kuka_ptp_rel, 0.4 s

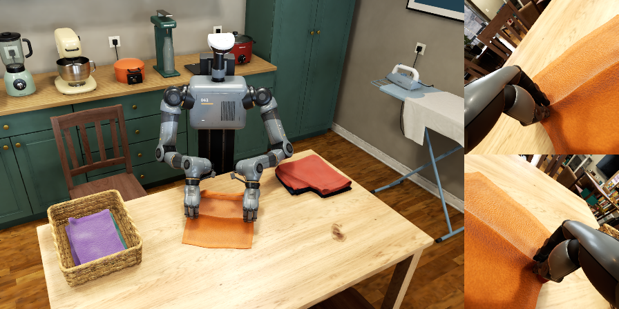R joints 17 12 -29 104 -5 -83 41, 580 -114 797, 0 -1 -100, 100 -10 0, 1, tips 16 31 124, 23 47 124, 6 49 125, -13 48 121. L joints 25 26 -36 102 13 -75 40, 609 110 799, 1 0 -100, -99 11 -1, 0, tips 16 -34 124, 24 -51 125, 6 -51 125, -13 -48 121. Torso joints 596. Base. Camera 1878 -77 1915, -85 7 -53, 7 100 3

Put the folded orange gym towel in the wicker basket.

R: PTP_REL {A1 3.69, A2 -1.07, A3 2.10, A4 4.91, A5 1.02, A6 -8.65, A7 -1.60}
R: GRIP(0.0)
L: PTP_REL {A1 2.71, A2 0.61, A3 3.03, A4 5.65, A5 2.97, A6 -7.98, A7 -0.86}
L: GRIP(0.0)
